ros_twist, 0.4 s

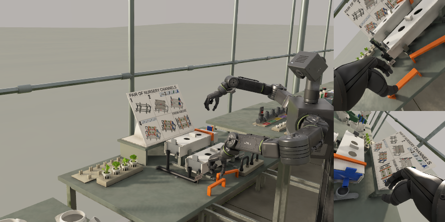R 522 -380 1060, 13 5 -99, 93 34 14, 20, tips 12 23 105, 20 56 105, 5 56 105, -8 34 55, -18 33 49. L 450 205 910, 1 -1 -100, -82 57 -2, 32, tips 12 -17 104, 20 -62 105, 6 -62 105, -9 -34 56, -18 -33 50. Base. Camera 415 1665 1545, 17 -95 -24, -98 -18 2

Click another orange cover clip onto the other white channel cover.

right_twist: {linear: {x: 0.000, y: -0.001, z: 0.000}, angular: {x: 0.00, y: 0.00, z: 0.00}}
right_gripper: {position: 0.019}
right_thumb: {thumb_x: 0.000, thumb_y: 0.000, thumb_z: 0.000}
right_index: {index_x: 0.000, index_y: 0.000, index_z: 0.000}
right_middle: {middle_x: 0.000, middle_y: 0.000, middle_z: 0.000}
right_ring: {ring_x: 0.000, ring_y: 0.000, ring_z: 0.000}
right_little: {little_x: 0.000, little_y: 0.000, little_z: 0.000}
left_twist: {linear: {x: -0.002, y: -0.002, z: -0.039}, angular: {x: 0.00, y: 0.00, z: 0.07}}
left_gripper: {position: 0.032}
left_thumb: {thumb_x: 0.000, thumb_y: 0.000, thumb_z: 0.000}
left_index: {index_x: 0.000, index_y: 0.000, index_z: 0.000}
left_middle: {middle_x: 0.000, middle_y: 0.000, middle_z: 0.000}
left_ring: {ring_x: 0.000, ring_y: 0.000, ring_z: 0.000}
left_little: {little_x: 0.000, little_y: 0.000, little_z: 0.000}
cmd_vel: {linear: {x: 0.000, y: 0.000}, angular: {z: 0.000}}
